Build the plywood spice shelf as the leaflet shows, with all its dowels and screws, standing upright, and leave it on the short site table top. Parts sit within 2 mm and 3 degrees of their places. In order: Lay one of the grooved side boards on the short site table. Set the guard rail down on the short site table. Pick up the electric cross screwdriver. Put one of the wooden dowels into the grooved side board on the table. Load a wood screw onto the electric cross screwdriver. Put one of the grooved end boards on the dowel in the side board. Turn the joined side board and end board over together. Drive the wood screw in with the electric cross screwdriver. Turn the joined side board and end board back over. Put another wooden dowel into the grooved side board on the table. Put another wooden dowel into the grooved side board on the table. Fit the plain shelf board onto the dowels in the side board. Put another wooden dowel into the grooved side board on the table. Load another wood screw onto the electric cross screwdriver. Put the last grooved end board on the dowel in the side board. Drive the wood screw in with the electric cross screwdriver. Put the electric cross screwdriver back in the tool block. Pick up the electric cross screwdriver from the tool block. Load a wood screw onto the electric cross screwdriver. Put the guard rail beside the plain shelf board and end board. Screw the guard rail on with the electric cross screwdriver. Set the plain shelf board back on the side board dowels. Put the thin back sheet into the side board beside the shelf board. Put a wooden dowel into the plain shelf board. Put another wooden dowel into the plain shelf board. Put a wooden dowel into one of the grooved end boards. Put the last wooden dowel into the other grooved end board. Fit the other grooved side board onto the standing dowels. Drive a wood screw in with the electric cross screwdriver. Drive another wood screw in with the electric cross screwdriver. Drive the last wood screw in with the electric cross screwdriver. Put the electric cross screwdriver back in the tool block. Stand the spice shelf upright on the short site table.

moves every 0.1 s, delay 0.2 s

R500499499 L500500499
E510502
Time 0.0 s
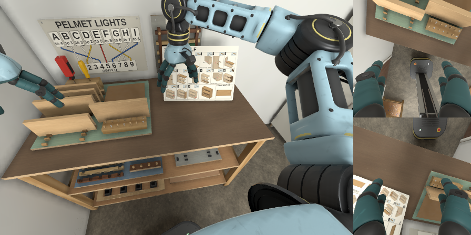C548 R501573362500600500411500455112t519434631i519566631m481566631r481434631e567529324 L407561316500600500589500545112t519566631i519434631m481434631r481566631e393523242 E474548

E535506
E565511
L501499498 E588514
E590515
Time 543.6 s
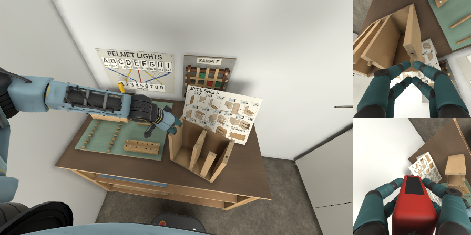C552 R610546297508578562428548449033t520477630i519526630m481523630r481475631e626559214 L498623339545582535435502576004t518509631i519489631m481493630r481506631e405547302 E508552

hold
hold
hold
hold
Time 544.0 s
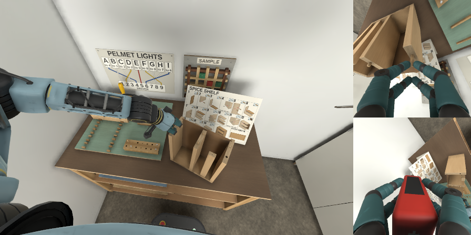C552 R610547297508578562428548449033t520477630i519526630m481523630r481475631e626559213 L498623339545582535435503576004t518510632i519490631m481493630r481506631e405548302 E508552

hold
L498500499
hold
hold
hold
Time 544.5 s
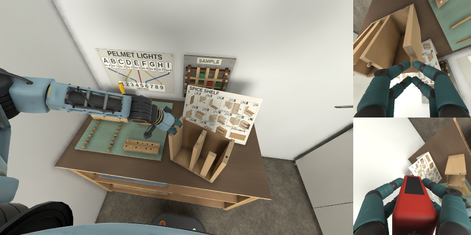C552 R610547297508578562428548449033t520477630i519526630m481523630r481475631e626559213 L498623339545582535435503576004t518509631i519490631m481493630r481506631e405548302 E508552

hold
L498501499
hold
hold
L498501499r500496498
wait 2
L499500499t500497499i500505498m500503499r500497499
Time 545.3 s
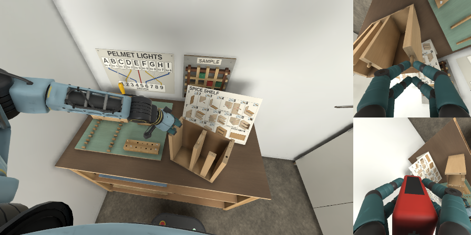C552 R610546297508578562428548449033t520477630i519526630m481523630r481475631e626559214 L498624339545582535435503576003t518509631i519490631m481493630r481506631e405548302 E508552

Lt500499500i500502500m500501500r500499500
Lt500501500i500499500m500499500r500501500
Lt500503500i500497500m500497500r500503500
Lt500506500i500495500m500495500r500505500
Lt500508499i500492499m500492500r500508500
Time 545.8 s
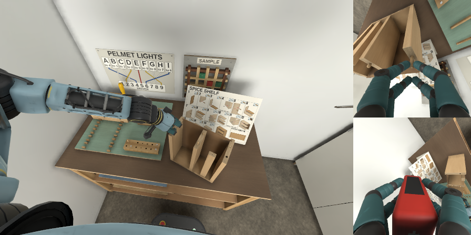C552 R610546297508578562428548449033t520477630i519526630m481523630r481475631e626559214 L498624339545582535435503576005t518510632i519489632m481492631r481507631e405548302 E508552

Lt500505500i500496500r500507500
Lm500495500
L498498499r500503500
L498490499i500501500
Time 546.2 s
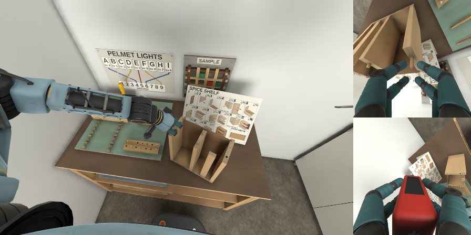C552 R610547297508578562428548449033t520477630i519526630m481523630r481475631e626559213 L498624339545582535435503576018t518517631i519483631m481486631r481514631e405548302 E508552

L498482499501500499500
L497483500504501495500
L496489500508501491500
L493495502513501485500
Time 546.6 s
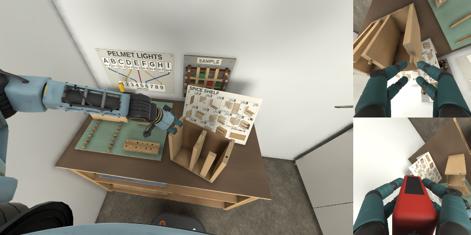C552 R610547297508578562428548449033t520477630i519526630m481523630r481475631e626559213 L497620339545582536435503576018t518517631i519483631m481484631r481516631e404547302 E508552

L491498502517502480500
L489500503519502479500
L490501501518502480500
L492504500512501487500
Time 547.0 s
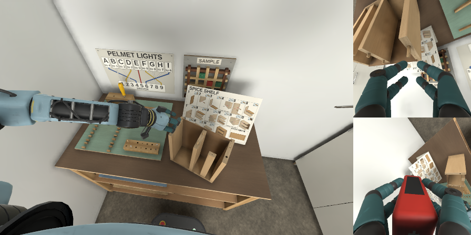C552 R610546297508578562428548449033t520477630i519526630m481523630r481475631e626559214 L496618341559566546437502578018t518517631i519483631m481484631r481516631e396552296 E508552

L495507499507501493500
L498509499
L499511500501500499500
L500510500
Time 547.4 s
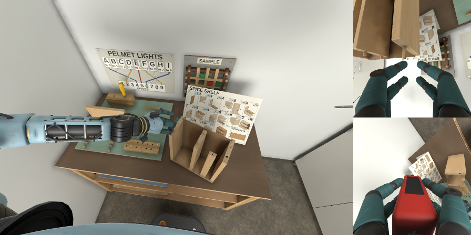C552 R610546297508578562428548449033t520477630i519526630m481523630r481475631e626559214 L495619341568550553438500579018t518517631i519483631m481484631r481516631e390563288 E508552

L499512499
L499513500
L499515501i500498501
L499516501i500497501
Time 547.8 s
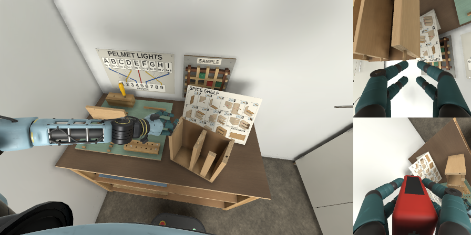C552 R610547297508578563428548450033t520477630i519526630m481523630r481475631e626559214 L495622342569549553439500579016t518517631i519485630m481484631r481516631e390565288 E508552

L498518501i500496502
L498518502i500495503
L497517502i500493503
L497516502i500492504
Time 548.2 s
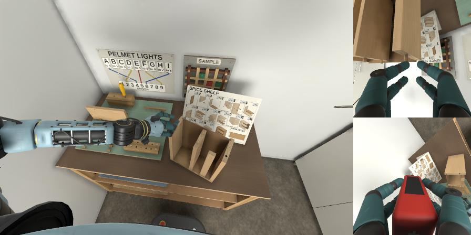C552 R610547297508578563428548450033t520477630i519526630m481523630r481475631e626559215 L495624342569549553439501579013t518517631i519488629m481484631r481516631e391567289 E508552

Li500491504
L497514503i500489505
Li500488505
Li500487506
Li500487506
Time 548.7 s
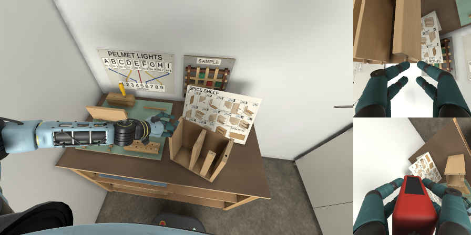C552 R610547297508578563428548450033t520477630i519526630m481523630r481475631e626559215 L495625342569549553439501579013t518517631i519488628m481484631r481516631e391568289 E508552

Li500486506
Li500486506
L498513503i500485506
L498508504
L496503505500499503500t500499500i500485505
L493496509i500485505
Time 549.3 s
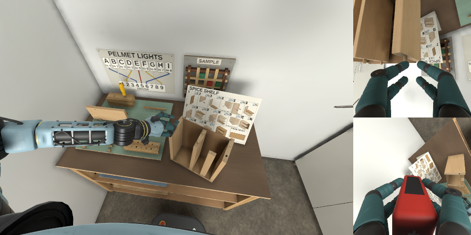C552 R610546297508578563428548450033t520477630i519526630m481523630r481475631e626559215 L495625342569549553439501579015t518517631i519486630m481484631r481516631e391568289 E508552

L489493514500499503500
L481505521499499503500i500491502
L473522526499499503500i500498500
L465536526498499503500i500507497
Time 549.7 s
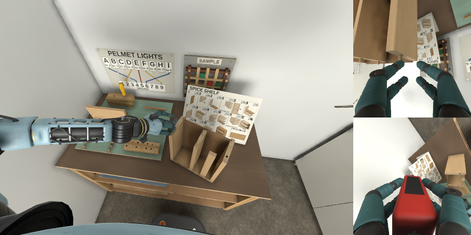C552 R610546297508578562428548450033t520477630i519526630m481523630r481475631e626559214 L493624343568551553438500578023t518516631i519477634m481484631r481516631e391565288 E508552

L461542525498499504500i500511496
L458544522497499505500i500511496
L457544519497500506500
L455544514495500507500
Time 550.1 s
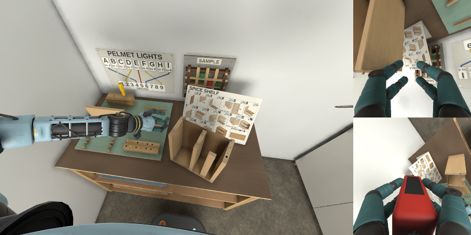C552 R610546297508578562428548449033t520477630i519526630m481523630r481475631e626559214 L484631352565554553437500578025t518516631i519475634m481484631r481516631e390565287 E508552

L453543511495500508500
L451541508494500509500
L449540505493501510500
L448538501492501510500
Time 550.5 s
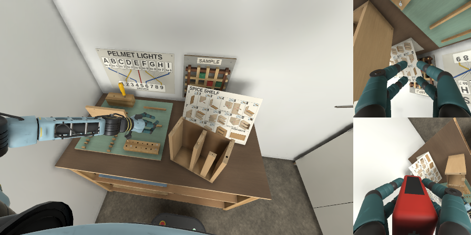C552 R610546297508578562428548449033t520477630i519526630m481523630r481475631e626559213 L467649358561562549438499578017t518516631i519483631m481484631r481516631e392566289 E508552

L446536499492501510500
L445534496492501511500
L446532495491500511500
L451533494491500511500e510508506
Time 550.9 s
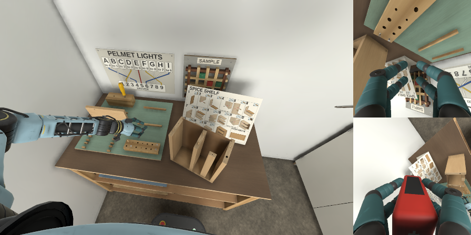C552 R610546297508578562428548450033t520477630i519526630m481523630r481475631e626559214 L450663359554572543439499579016t518516631i519484631m481484631r481516631e395566292 E508552

L458533494493500509500e510516503
L472530495495500506500e509521499
L486523496
L496514498
